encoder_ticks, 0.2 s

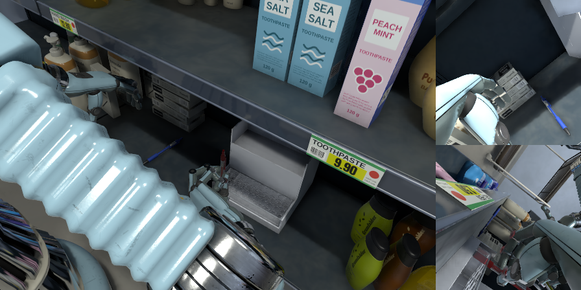R joints 28 64 -63 72 22 65 -66, 490 -227 489, 97 22 -4, -22 98 2, 5, tips 17 75 126, 26 96 127, 7 97 127, -10 64 58, -22 63 51. L joints 5 12 -37 140 -30 -80 35, 429 53 555, 0 0 -100, -100 0 0, 108, tips 16 -23 126, 25 -155 127, 6 -155 127, -11 -156 122, -28 -156 103. Torso joints 133. Camera 100 -531 1041, 57 46 -68, 64 -77 3
2368,2773,1331,2871,2299,2788,1298,5,17,75,126,26,96,127,7,97,127,-10,64,58,-22,63,51,2105,2188,1622,3635,1703,1138,2442,108,16,-23,126,25,-155,127,6,-155,127,-11,-156,122,-28,-156,103,133

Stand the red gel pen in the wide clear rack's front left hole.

2368,2773,1331,2870,2299,2788,1299,5,17,74,126,26,97,127,7,97,127,-10,65,57,-22,63,52,2106,2188,1622,3635,1703,1138,2442,108,16,-23,126,25,-155,127,6,-155,127,-11,-156,122,-28,-156,103,133
